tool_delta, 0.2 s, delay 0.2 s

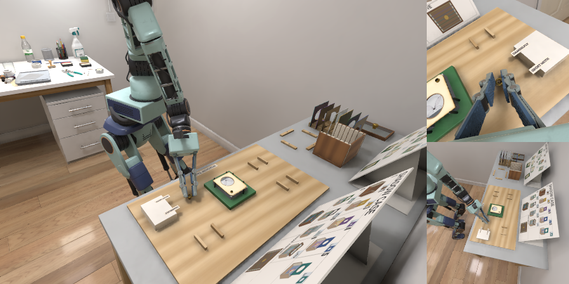R -49 538 551, 19 67 -72, -97 0 -26, 16. Base. Camera 1379, 3 54 84, 100 -5 0

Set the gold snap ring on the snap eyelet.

R525476486493500506496
